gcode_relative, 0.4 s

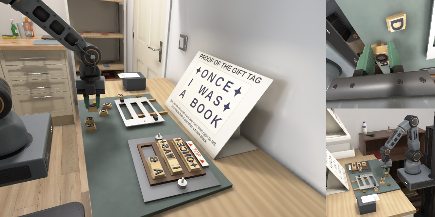R 344 66 80, -1 1 -100, 99 -17 -1, 27. Base. Camera 303 -653 421, 38 81 -45, 92 -39 8

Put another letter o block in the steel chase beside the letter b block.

G91 G1 X47.7 Y-101.9 Z3.6 A0.0 B-0.5 C1.8 S18.0
